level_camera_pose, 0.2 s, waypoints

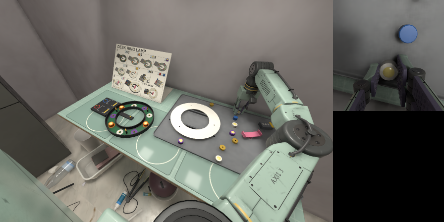R 414 492 531, 0 100 0, -98 0 21, 24. Base. Head 28 43. Camera 520, 0 68 73, 100 0 0
R603623383500600500402500521024 B500500500 E500500

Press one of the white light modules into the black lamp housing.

R603623383500600500402500521014
